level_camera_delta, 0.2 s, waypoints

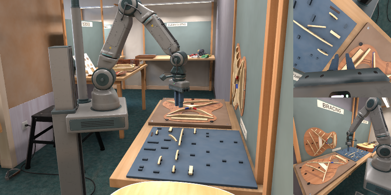R 149 354 1280, 0 100 2, -48 -1 88, 22. Base. Camera 482, -1 24 97, 100 3 0

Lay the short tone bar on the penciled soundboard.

R497500465500482500500
